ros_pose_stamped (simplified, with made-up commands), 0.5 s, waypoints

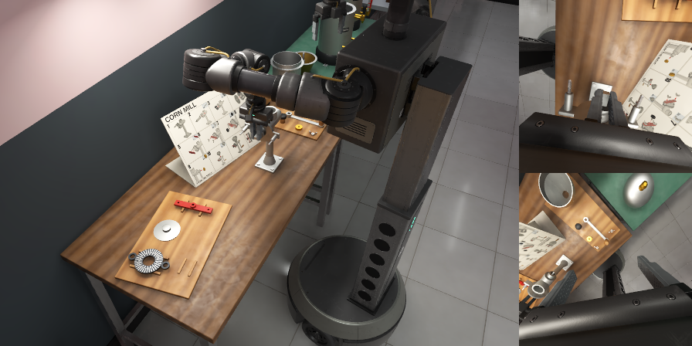R 399 -300 443, 0 0 -100, -42 -91 0, 110. L 411 158 226, -1 1 -100, 99 13 -1, 12. Base. Camera -284 1085 1155, 43 -58 -69, -81 -59 -1
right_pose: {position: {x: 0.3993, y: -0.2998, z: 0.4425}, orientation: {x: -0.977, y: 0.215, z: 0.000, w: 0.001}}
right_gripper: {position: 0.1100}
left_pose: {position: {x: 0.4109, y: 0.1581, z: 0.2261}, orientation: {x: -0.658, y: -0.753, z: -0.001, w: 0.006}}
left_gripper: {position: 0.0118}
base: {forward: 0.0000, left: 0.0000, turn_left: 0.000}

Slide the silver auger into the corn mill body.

right_pose: {position: {x: 0.3998, y: -0.3000, z: 0.4424}, orientation: {x: -0.977, y: 0.215, z: 0.000, w: 0.001}}
left_pose: {position: {x: 0.4154, y: 0.1308, z: 0.2259}, orientation: {x: -0.659, y: -0.752, z: 0.001, w: 0.000}}
left_gripper: {position: 0.0003}
